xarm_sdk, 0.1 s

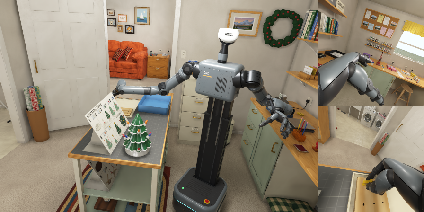R 350 -807 91, 11 7 -99, 6 -100 -6, 0, tips 16 35 123, 24 54 125, 6 44 66, -13 41 59. L 369 419 339, 82 -33 -46, -47 -86 -22, 96, tips 17 13 122, 29 -106 123, 6 -107 125, -18 -107 121. Base. Camera 1453 450 836, -75 -51 -41, -58 81 5
right.set_servo_cartesian([350.0, -806.8, 90.5, -176.5, -6.5, 2.8])
right.set_gripper_position(0)
right.move_thumb(16.2, 35.2, 123.4)
right.move_index(24.0, 53.6, 125.4)
right.move_middle(5.6, 44.0, 66.0)
right.move_ring(-13.4, 41.3, 58.8)
left.set_servo_cartesian([369.5, 418.6, 338.6, -154.1, -59.2, -51.2])
left.set_gripper_position(850)
left.move_thumb(16.8, 12.6, 122.0)
left.move_index(29.1, -106.0, 123.5)
left.move_middle(5.6, -106.9, 124.6)
left.move_ring(-18.0, -107.0, 121.0)
base.move(0.0, 0.0, 0.0)

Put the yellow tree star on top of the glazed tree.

right.set_servo_cartesian([353.3, -762.5, 125.3, -176.3, -6.1, 6.3])
right.set_gripper_position(5)
right.move_thumb(17.5, 43.2, 120.9)
right.move_index(23.1, 45.7, 122.4)
right.move_middle(5.6, 44.0, 65.6)
right.move_ring(-13.3, 41.5, 58.6)
left.set_servo_cartesian([369.1, 419.5, 338.4, -154.1, -59.2, -51.2])
base.move(0.0, -0.1, 0.0)
